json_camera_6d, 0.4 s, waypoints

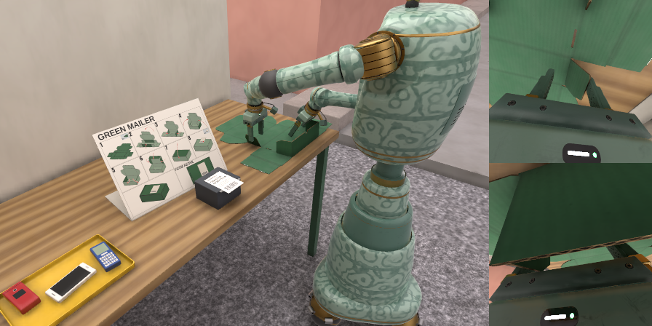R 249 -159 1667, -37 59 72, -61 43 -67, 110. L 50 -121 1538, 5 82 57, -61 48 -63, 61. Base. Camera 764, -2 -85 -53
{"right": {"position": [0.249, -0.159, 1.667], "rotation": [0.703, 0.682, -0.200, -0.606, 0.429, -0.670], "gripper": 0.110}, "left": {"position": [0.050, -0.121, 1.538], "rotation": [0.791, 0.320, -0.521, -0.610, 0.477, -0.633], "gripper": 0.061}, "base": [0.000, 0.000, 0.000]}

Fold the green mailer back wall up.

{"right": {"position": [0.249, -0.149, 1.674], "rotation": [0.703, 0.681, -0.204, -0.610, 0.430, -0.666], "gripper": 0.110}, "left": {"position": [0.073, -0.135, 1.556], "rotation": [0.790, 0.318, -0.524, -0.613, 0.423, -0.667], "gripper": 0.034}, "base": [0.000, 0.000, 0.000]}
